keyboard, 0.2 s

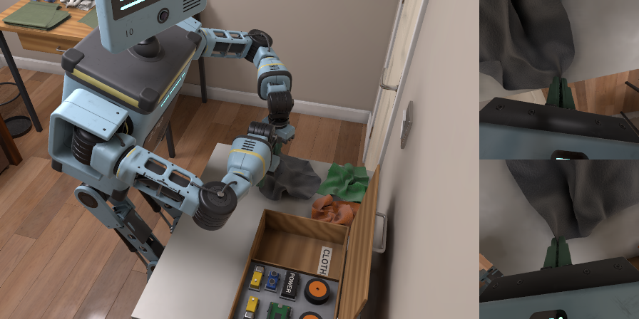R 48 1048 997, 0 100 1, 89 0 -45, 2. L 112 1057 1165, -1 100 0, -73 -1 68, 3. Base. Camera 1096, -1 69 73, 100 2 0

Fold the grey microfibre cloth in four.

R> a3 r17 s4 q1 x2 L> a5 r25 s3 q2 l1 z2
